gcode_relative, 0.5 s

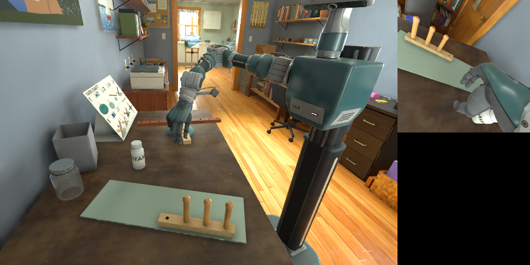R 497 -165 958, 4 3 -100, 73 69 5, 39, tips 15 20 124, 21 74 125, 4 73 125, -10 43 56, -22 41 51. Base. Camera 712 452 1318, -37 -81 -46, -91 40 3

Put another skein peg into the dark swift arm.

G91 G1 X33.4 Y112.8 Z-7.6 A0.0 B0.0 C8.5 S38.9
